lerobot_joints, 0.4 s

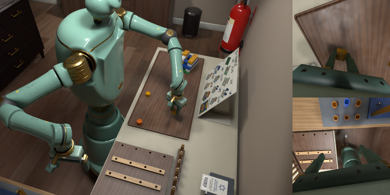R joints 106 131 -95 123 -134 118 -147, 158 -563 225, 0 0 -100, -99 -17 0, 110. L joints 87 3 -111 72 109 -79 155, 482 -7 60, 2 1 -100, -88 48 -1, 31. Torso joints 362. Base. Camera 546 -927 1091, -18 68 -72, 96 28 2
{"right_j1.pos": 106.3, "right_j2.pos": 131.2, "right_j3.pos": -95.3, "right_j4.pos": 123.5, "right_j5.pos": -133.9, "right_j6.pos": 117.8, "right_j7.pos": -147.1, "right_grip.pos": 100, "left_j1.pos": 86.9, "left_j2.pos": 3.1, "left_j3.pos": -111.3, "left_j4.pos": 71.9, "left_j5.pos": 109.2, "left_j6.pos": -79.1, "left_j7.pos": 155.3, "left_grip.pos": 28, "t1.pos": 362.1, "forward.pos": 0.0, "left.pos": 0.0, "turn_left.pos": 0.0}

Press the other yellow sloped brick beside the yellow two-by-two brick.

{"right_j1.pos": 106.3, "right_j2.pos": 131.2, "right_j3.pos": -95.5, "right_j4.pos": 123.5, "right_j5.pos": -134.0, "right_j6.pos": 117.7, "right_j7.pos": -147.1, "right_grip.pos": 100, "left_j1.pos": 92.4, "left_j2.pos": 20.7, "left_j3.pos": -112.4, "left_j4.pos": 89.8, "left_j5.pos": 108.3, "left_j6.pos": -79.0, "left_j7.pos": 157.0, "left_grip.pos": 0, "t1.pos": 362.8, "forward.pos": 0.0, "left.pos": 0.0, "turn_left.pos": 0.0}
